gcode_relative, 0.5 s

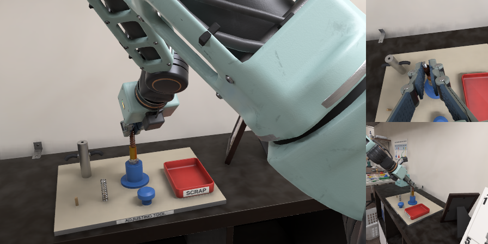R 634 125 153, 74 15 -66, 20 -98 0, 12. Camera -97 190 466, 90 -22 -38, -25 -97 -1

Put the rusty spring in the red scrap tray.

G91 G1 X0.1 Y0.0 Z42.5 A0.0 B0.0 C0.0 S7.9
